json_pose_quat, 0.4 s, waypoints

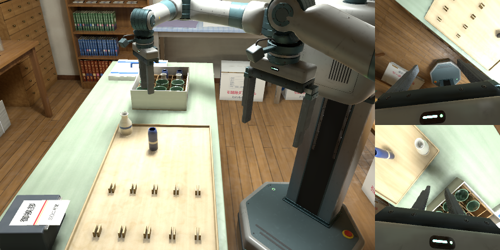R 471 -530 130, 0 -1 -100, -20 -98 1, 48. L 550 67 257, 0 0 -100, 0 -100 0, 128. Base. Camera 1094 366 632, -58 -62 -53, -73 68 0
{"right": {"position": [0.471, -0.530, 0.130], "rotation": [0.003, 0.995, -0.099, -0.001], "gripper": 0.048}, "left": {"position": [0.550, 0.067, 0.257], "rotation": [0.001, -1.000, 0.000, 0.001], "gripper": 0.128}, "base": [0.000, 0.000, 0.000]}

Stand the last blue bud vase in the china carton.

{"right": {"position": [0.571, -0.380, 0.130], "rotation": [-0.001, 0.995, -0.095, 0.002]}}
